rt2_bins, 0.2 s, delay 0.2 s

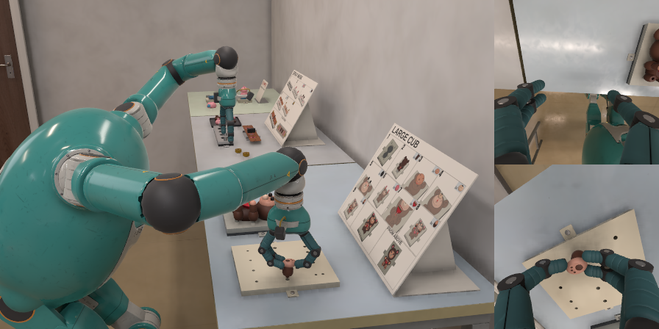R 500 -280 47, 1 0 -100, -95 32 -1, 20, tips 0 -21 129, 12 15 130, -12 17 131. L 386 293 194, 0 0 -100, 9 -100 0, 94, tips 0 56 146, 12 -55 147, -12 -55 147. Base. Camera 371 -1196 596, 4 95 -32, 100 -5 -2

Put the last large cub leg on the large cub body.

0 122 148 149 128 128 128 246 128 128 128 128 128 128 128 128 128 128 128 128 128 128 128 64 128 128 128 128 128 128 128 128 128 128 128 128
